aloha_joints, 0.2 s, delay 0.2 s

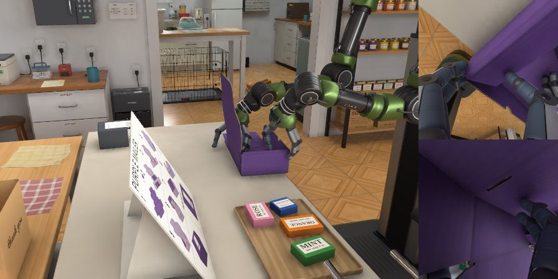R joints -10 10 80 -18 -40 -105, 667 -84 24, 42 48 -77, -75 66 1, 98, tips 0 -59 146, 12 58 145, -12 55 147. L joints -5 8 99 33 -78 136, 549 106 73, -1 -9 -100, 62 -78 6, 58, tips 0 37 145, 12 -40 147, -12 -37 147. Torso joints 612. Base. Camera 1018 1158 545, -20 -91 -36, -98 22 -1
[-0.091, 0.142, 1.722, 0.578, -1.357, 2.376, 0.46, 0.000, 0.037, 0.145, 0.012, -0.040, 0.147, -0.012, -0.037, 0.147, -0.174, 0.181, 1.399, -0.318, -0.691, -1.830, 0.78, 0.000, -0.059, 0.146, 0.012, 0.058, 0.145, -0.012, 0.055, 0.147, 0.612, 0.000, 0.000, 0.000]

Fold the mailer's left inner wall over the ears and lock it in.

[-0.152, 0.132, 1.748, 0.491, -1.375, 2.031, 0.63, 0.000, 0.053, 0.146, 0.012, -0.048, 0.147, -0.012, -0.048, 0.147, -0.184, 0.171, 1.376, -0.374, -0.657, -1.787, 0.78, 0.000, -0.059, 0.146, 0.012, 0.056, 0.147, -0.012, 0.056, 0.147, 0.611, 0.000, 0.000, 0.000]
